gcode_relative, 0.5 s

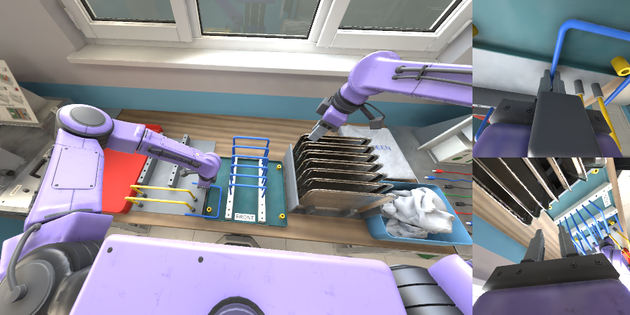R 481 -225 1136, 8 13 -99, -88 47 -1, 30. L 389 187 834, 0 29 -96, -100 -2 -1, 8. Base. Head 5 58. Camera 118 6 1531, 53 5 -85, 9 -100 0

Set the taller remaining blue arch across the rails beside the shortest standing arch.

T1 G91 G1 X-33.1 Y68.1 Z10.6 A5.5 B7.6 C-11.8 S30.1
T2 G91 G1 X1.4 Y-2.6 Z59.3 A-4.1 B-0.5 C0.7 S0.0
